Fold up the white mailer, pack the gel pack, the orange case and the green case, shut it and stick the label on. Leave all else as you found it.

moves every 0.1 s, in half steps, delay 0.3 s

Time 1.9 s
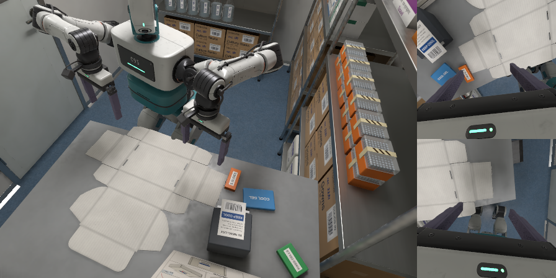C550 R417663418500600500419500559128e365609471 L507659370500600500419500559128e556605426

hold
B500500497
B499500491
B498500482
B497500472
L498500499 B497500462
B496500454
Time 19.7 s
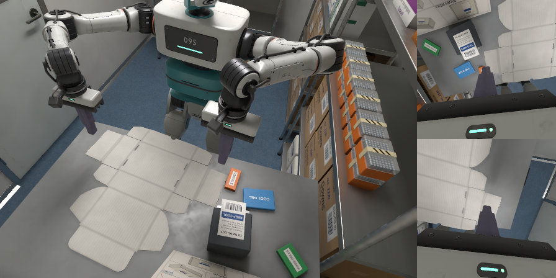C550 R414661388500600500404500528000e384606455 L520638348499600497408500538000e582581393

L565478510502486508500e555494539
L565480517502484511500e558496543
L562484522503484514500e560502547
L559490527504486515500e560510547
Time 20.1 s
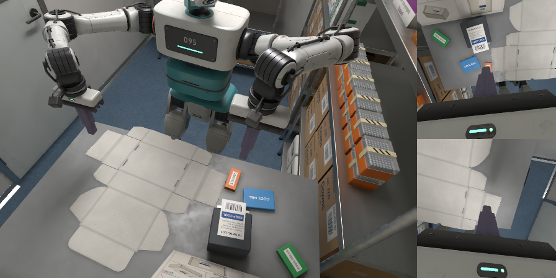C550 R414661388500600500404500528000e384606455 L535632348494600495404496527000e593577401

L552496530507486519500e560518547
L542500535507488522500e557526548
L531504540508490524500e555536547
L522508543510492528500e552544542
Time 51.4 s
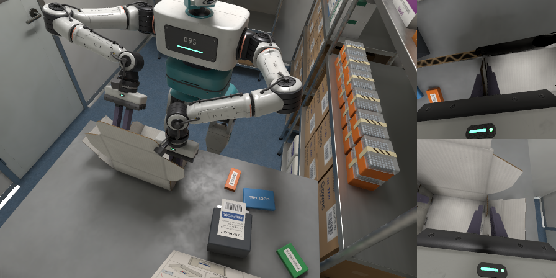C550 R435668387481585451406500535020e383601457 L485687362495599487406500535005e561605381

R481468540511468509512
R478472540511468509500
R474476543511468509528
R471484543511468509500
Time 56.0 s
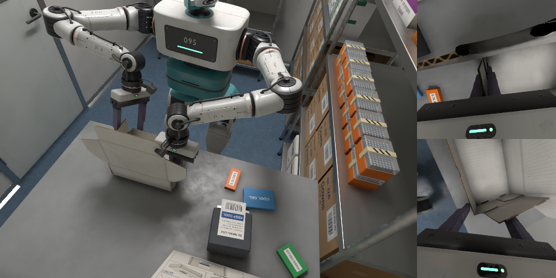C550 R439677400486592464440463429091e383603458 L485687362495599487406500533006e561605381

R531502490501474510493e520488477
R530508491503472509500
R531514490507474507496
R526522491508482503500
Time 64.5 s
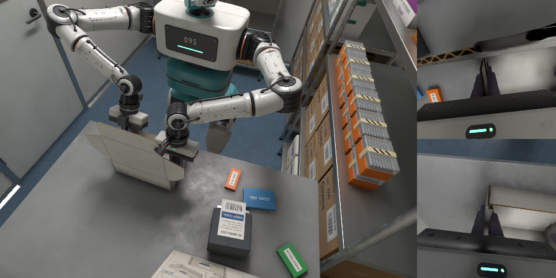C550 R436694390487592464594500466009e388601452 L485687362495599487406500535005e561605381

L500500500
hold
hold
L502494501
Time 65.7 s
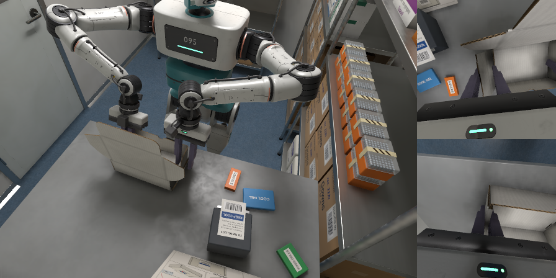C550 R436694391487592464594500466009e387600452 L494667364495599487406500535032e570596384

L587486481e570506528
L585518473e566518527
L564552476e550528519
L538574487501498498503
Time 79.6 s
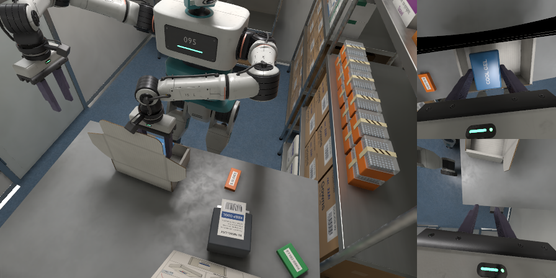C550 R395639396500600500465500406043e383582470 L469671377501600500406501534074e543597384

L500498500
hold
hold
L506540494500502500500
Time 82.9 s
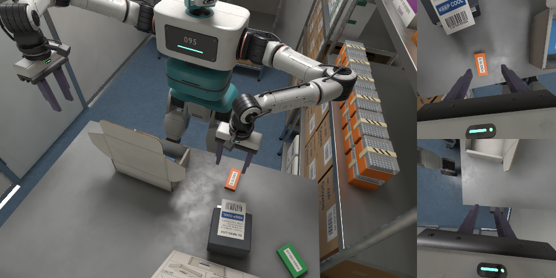C550 R395639397500600500465500406043e383583470 L532674367499600500406500535080e602603395

hold
L499532497500500500482
L501562498500500500473
L501566498
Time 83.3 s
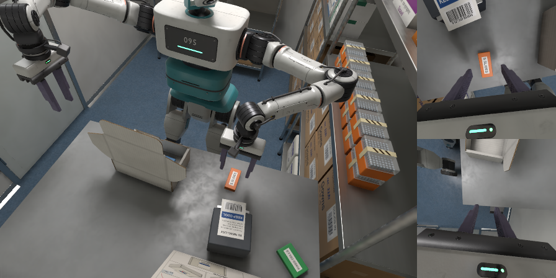C550 R395639397500600500465500406043e383583470 L536680366500600500406500535080e605605397

L500552500
L500534500
L500518500
hold
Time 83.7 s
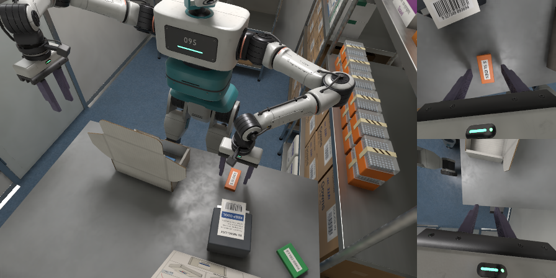C550 R395639396500600500465500406043e383583470 L536691366500600500406500535069e604609396

hold
L500500500500500500479
hold
hold
hold
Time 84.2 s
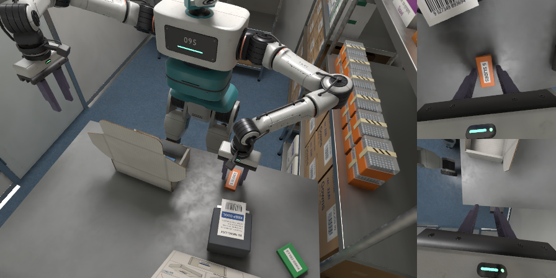C550 R395639396500600500465500406043e383583470 L536695366500600500406500535053e603611396

hold
hold
L500500500500500500493
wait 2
L500458500
L500414500
L497396501e503464507
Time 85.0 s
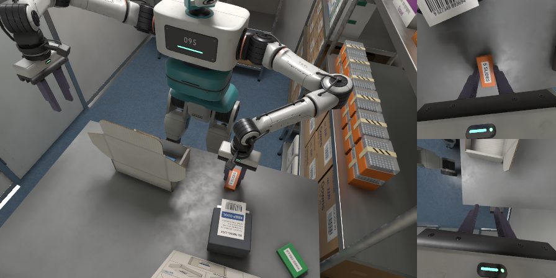C550 R395639396500600500465500406043e383583470 L536695366500600500406500535039e603611396

L488404504e493462500
L458426508e468464483
L429454513
L410480516
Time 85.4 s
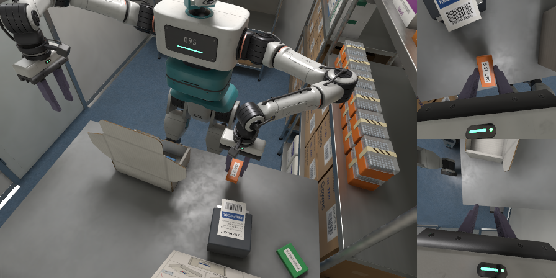C550 R395639396500600500465500406043e383583470 L536677366500600499406500535039e605606397

L401496518
L400504520e417484466
L401504518
L401502518
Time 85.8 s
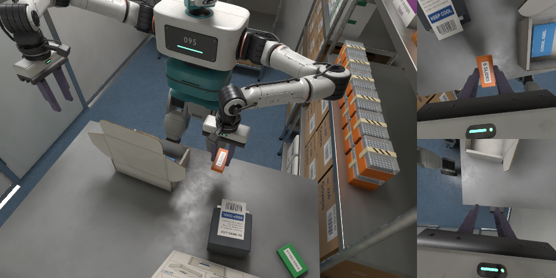C550 R395639396500600500465500406043e383583470 L520669369501600500406501535039e594600391

L400502520
L400504520
L400504520e408494494
L401502518e408492501
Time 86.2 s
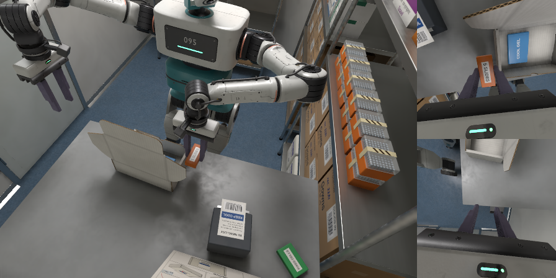C550 R395639396500600500465500406043e383583470 L498670373501600500406501535039e575597385

L401502518499502502500
L400502520
L401502518
L403504519
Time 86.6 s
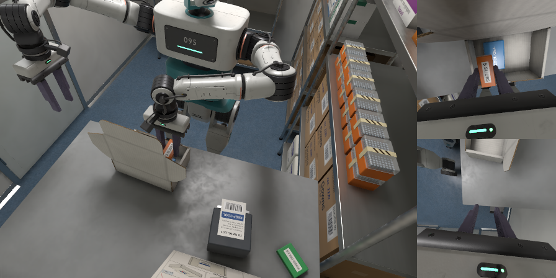C550 R395639396500600500465500406043e383583470 L477670378501600500406501535039e553596383

L408502518e415506530
L443502510
L482500502
L501500498
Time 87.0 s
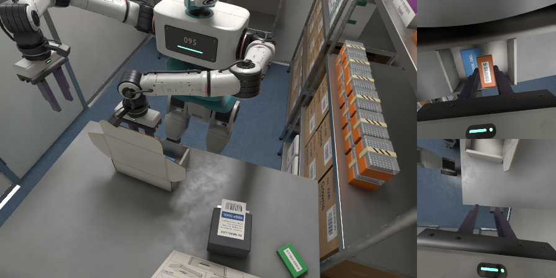C550 R395639396500600500465500406043e383583470 L455671382501600500406501535039e532599387

hold
hold
hold
L501542498
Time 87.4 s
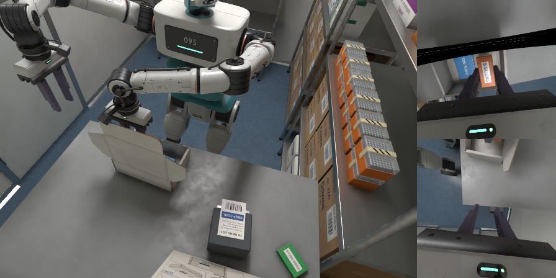C550 R395639396500600500465500406043e383583470 L450671383500600500406500535039e525599389

L501584498
L500600500
L500588500e495542497
L500560500e496526499
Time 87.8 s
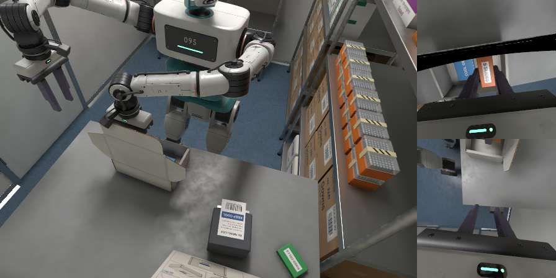C550 R395639397500600500465500406043e383583470 L451677383500600500407500535039e525601389

L500532500500500500512e500516500
L501512498e497506501
hold
L500502500
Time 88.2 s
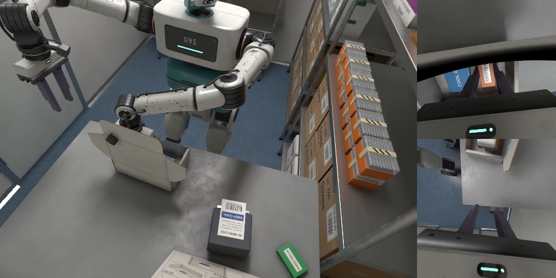C550 R395639396500600500465500406043e383583470 L451693383500600500406500535039e524610388

hold
hold
L500454500
L500410500
L503390499499498502500e513442502
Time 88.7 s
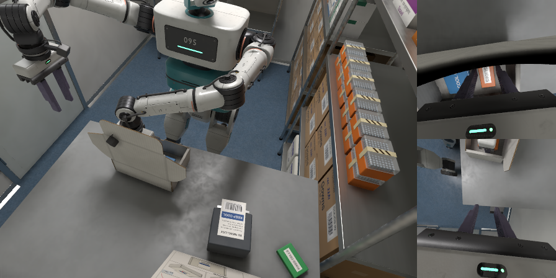C550 R395639396500600500465500406043e383583470 L451694383501600500407501536051e523611388

L513398499497494501506e518442502
L543422490496490499500e543450493
L574452482496486499510e572462483
L595478477496484499500e588474480
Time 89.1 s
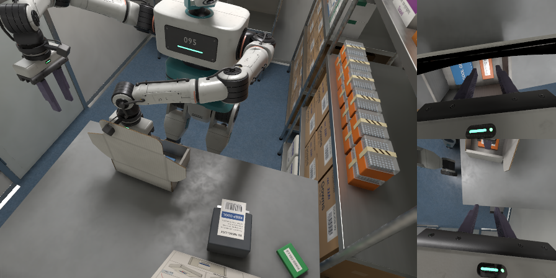C550 R395639396500600500465500406043e383583470 L451679383500600499406500535051e525603388

L603496475494484498512e596482482
L605502476494484498500
L603502475494484498504
L603502475494482498500
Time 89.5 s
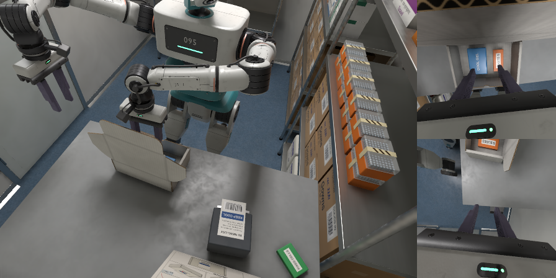C550 R395639396500600500465500406043e383583470 L465667379500600495403501526061e540594385

L605502476492482497504e593494509
L605502476492484497500e591494515
L602500474494484498505e589502518
L600502466494484498500e585510521
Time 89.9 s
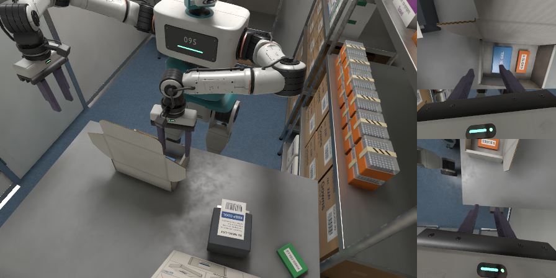C550 R395639396500600500465500406043e383583470 L485667374500600491401502515069e562593384

L595504455494484498504e578512523
L585502441494484498500e562512522
L578502430494484498504e547512519
L574504422492484497500
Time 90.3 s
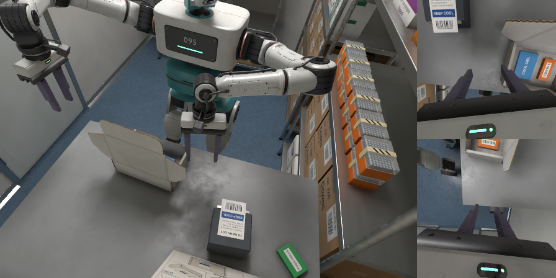C550 R395639396500600500465500406043e383583470 L510668368503599485400503501078e582593388

L572504421492482497505
L572504421492482497500
L571504420491484499500
L569502421493484500500e516506508
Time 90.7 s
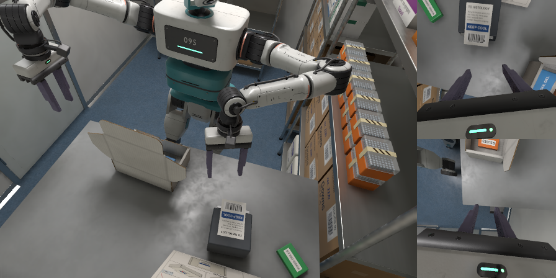C550 R395639396500600500465500406043e383583470 L527668353505598480401503489086e594596392

L571502422493484500500e509506504
L571502420491484499500e504508501
L571504420491484499503e501510498
L571504422491484499500e496508495
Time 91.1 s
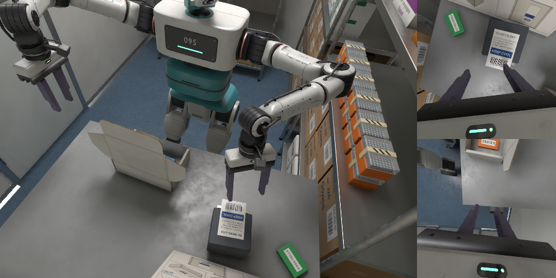C550 R395639396500600500465500406043e383583470 L541669338508597477403503477091e599599394

L571502422491484499500e492504494
L571504422491486499500
L568510423492488497500
L555536436494492498500
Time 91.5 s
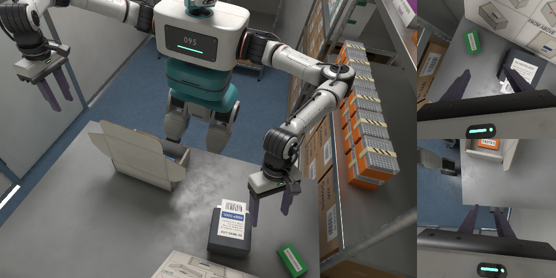C550 R395639396500600500465500406043e383583470 L557670321511596473406502465091e599601394

L539558452
L521544476
L504516491
hold
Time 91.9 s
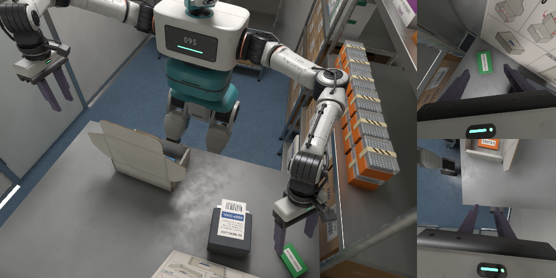C550 R395639396500600500465500406043e383583470 L573673303515594470410500456094e595604391

hold
hold
hold
L502530497500500500482
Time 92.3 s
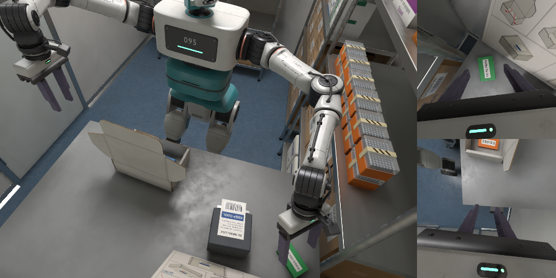C550 R395639397500600500465500406043e383583470 L576679299515594469410500455094e593607389

L507560490500500500473
L507566490
L503552492e485518490
L501532496
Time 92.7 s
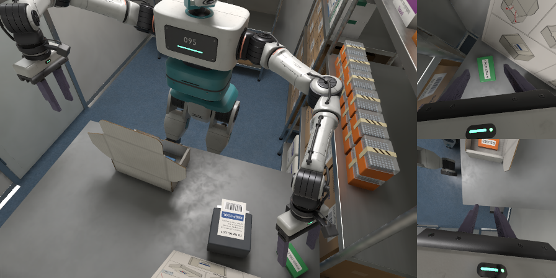C550 R395639397500600500465500406043e383583470 L576683299516594469410500456094e593608389

L501516498
L500508500
L500502500
hold
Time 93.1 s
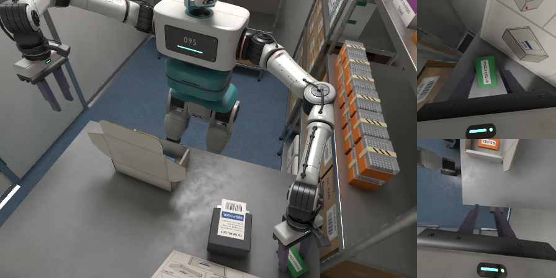C550 R395639396500600500465500406043e383583470 L577693297516594469410500455067e590613387

L500498500500500500479
L500500500
hold
hold
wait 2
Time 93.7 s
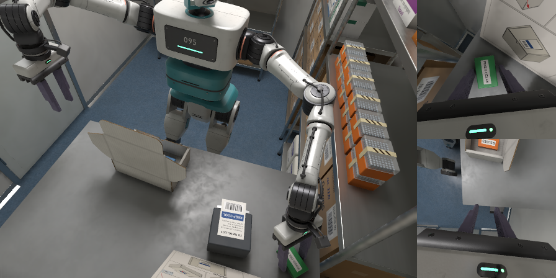C550 R395639396500600500465500406043e383583470 L577694297516594469410500455067e590613387

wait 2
L500454500500502500490
L499408502500504500500
L493388507502510501500
L482400517502516501500e519458515
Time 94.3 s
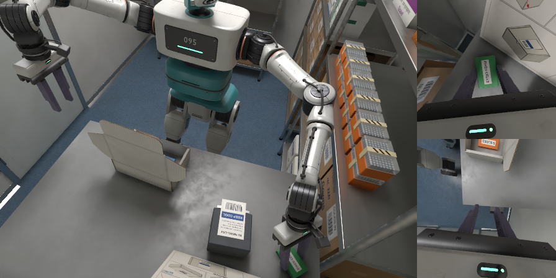C550 R395639396500600500465500406043e383583470 L577694297515594469410500455054e590613387

L458432537500518500500e529462522
L435466558500518500500
L423488569501520498500
L416496571502520501500
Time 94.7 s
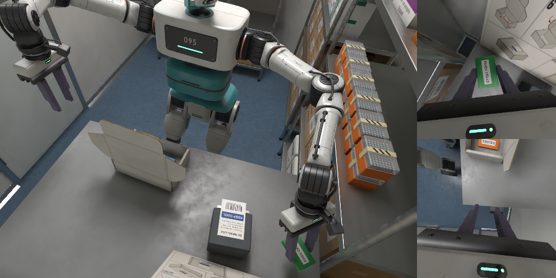C550 R395639396500600500465500406043e383583470 L575673299512594468407500462054e594605390

L416500571502520501500
L416500571502518501500e504490505
L416500571502518501500e496488499
L415500573502520501500e492488497
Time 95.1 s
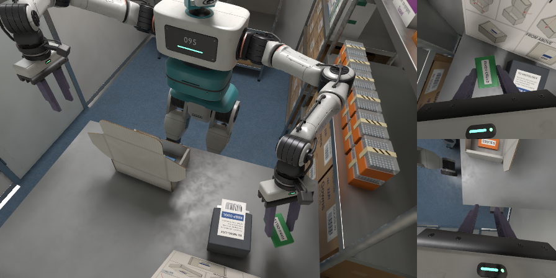C550 R395639396500600500465500406043e383583470 L559668313508594466403500476054e600602395

L417500574502520501500
L418500573502520501500
L417500570500520500500
L417500570500520500500e467484485
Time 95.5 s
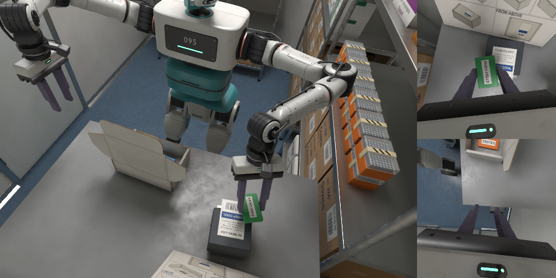C550 R395639396500600500465500406043e383583470 L541668328503594466400500491054e600600395

L417498570502518501500e461482483
L416498569502520501500e455484482
L411502565502520501500e442486478
L408504559502520501500e433486477
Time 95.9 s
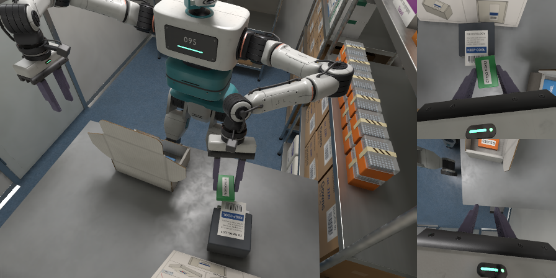C550 R395639396500600500465500406043e383583470 L523668344498594465400500505054e595597392

L403504551500520500500
L401504547500520500500
L401506544502520501500
L401506544501518503500e416496489
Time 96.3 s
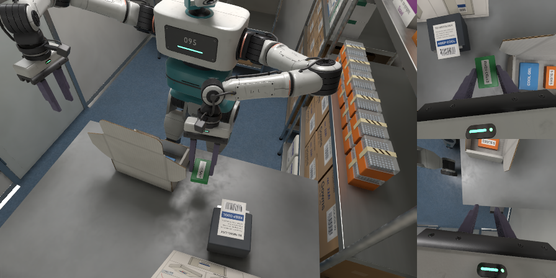C550 R395639396500600500465500406043e383583470 L504668358493594466402500520054e583594388

L402506545499510502500e407492495
L409506543e406496500
L442504526
L480500508
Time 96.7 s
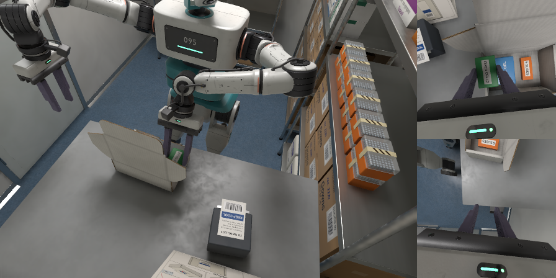C550 R395639396500600500465500406043e383583470 L482669368489594468406500534054e564593384

hold
L503500499502502501500
hold
L501500498500500500500
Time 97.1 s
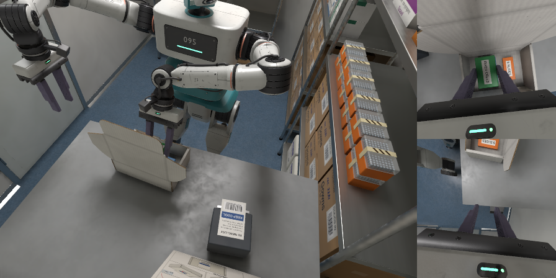C550 R395639396500600500465500406043e383583470 L469670374488594468406500535054e550592384

L501506498
L501538498
L498572499
L498582499
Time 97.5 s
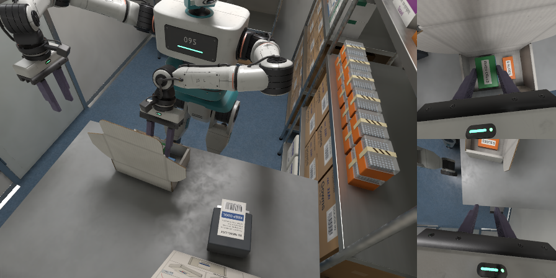C550 R395639396500600500465500406043e383583470 L470670374488594468407500536054e551592384

L498572499e486530496
L500548500
L500526500500500500512
L500510500
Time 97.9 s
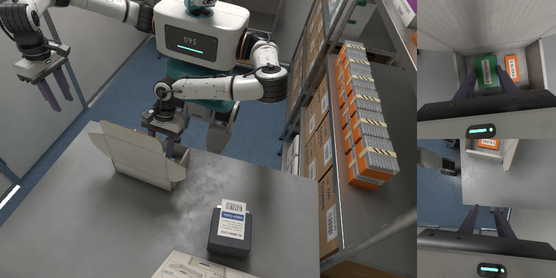C550 R395639396500600500465500406043e383583470 L470683374488594468406500535054e549599382

hold
hold
hold
L500500500
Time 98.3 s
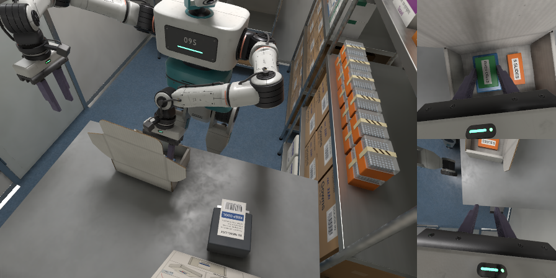C550 R395639397500600500465500406043e383583470 L469690374488594468406500535054e548602382

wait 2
R527498477 L501456503
R557496454e536486450 L504412505
R571494444e548484439 L507396504500502500500
R567494446503500499500e552490441 L511402505501508498497
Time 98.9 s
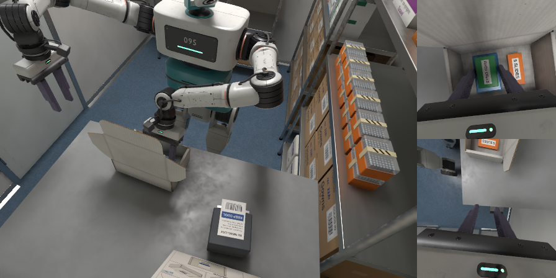C550 R395639396500600500465500406043e383583470 L470689374488594468406500535066e548602382

R564496447e554496440 L516414501503528492500
R567496446e556500441 L523428494506548487500
R568496445500502500500e562504443 L532440488507558486500
R563494449e563504449 L539444485509562487493
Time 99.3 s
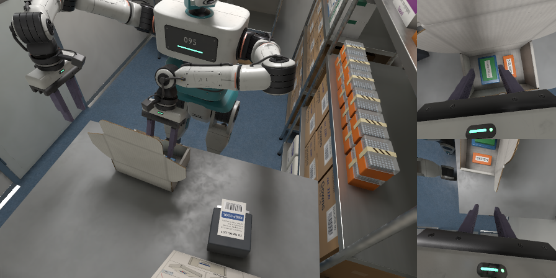C550 R410638384500600502465502406043e392580457 L471667375487594469409501540066e552592384

R540496469e540504469 L544446484509562487500
Re511500491 L544446484506562487496
L542446485506562484500
R497500501 L541448482506562484497
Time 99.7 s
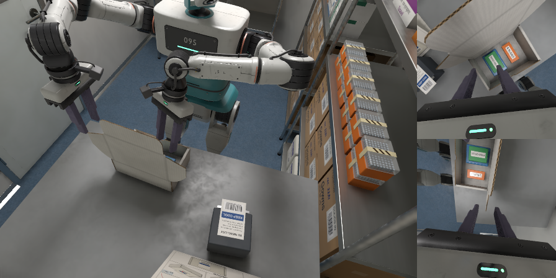C550 R424637373500600503465502406043e406581445 L479654372485597481435505575056e562589385

L539452473507562486500
L533456462507560486496
L513470448507560486500
L493484438506560487500e434496494
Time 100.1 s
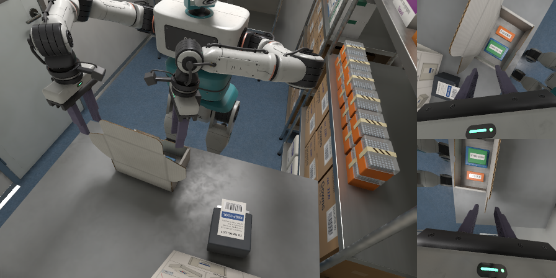C550 R424637373500600502465502407043e407581444 L488642369489599492476505597049e568588386

R498502499501500498500 L480498429503554488500e417498498
L475504430502542489500
L482506454502524494500
hold
